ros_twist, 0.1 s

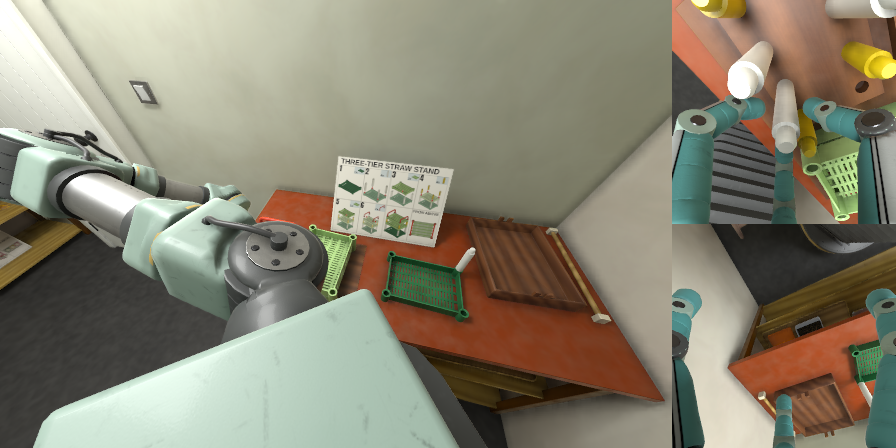R 430 -140 321, 0 0 -100, 0 100 0, 142, tips 0 -82 147, 71 41 147, -71 41 147. L -27 560 104, 0 0 -100, 61 80 0, 39, tips 0 28 147, 24 -14 146, -24 -14 146. Base. Head 67 46. Camera 53 76 699, 27 65 -71, 92 -38 0

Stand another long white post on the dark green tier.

right_twist: {linear: {x: 0.000, y: 0.000, z: 0.000}, angular: {x: 0.00, y: 0.00, z: 0.00}}
right_gripper: {position: 0.142}
right_thumb: {thumb_x: 0.000, thumb_y: 0.000, thumb_z: 0.000}
right_index: {index_x: 0.000, index_y: 0.000, index_z: 0.000}
right_middle: {middle_x: 0.000, middle_y: 0.000, middle_z: 0.000}
left_twist: {linear: {x: 0.000, y: 0.000, z: 0.000}, angular: {x: 0.00, y: 0.00, z: 0.00}}
left_gripper: {position: 0.034}
left_thumb: {thumb_x: 0.000, thumb_y: -0.040, thumb_z: 0.000}
left_index: {index_x: -0.032, index_y: 0.021, index_z: 0.002}
left_middle: {middle_x: 0.031, middle_y: 0.010, middle_z: 0.001}
cmd_vel: {linear: {x: 0.000, y: 0.000}, angular: {z: 0.00}}
head: {pan: 0.00, tilt: 0.00}
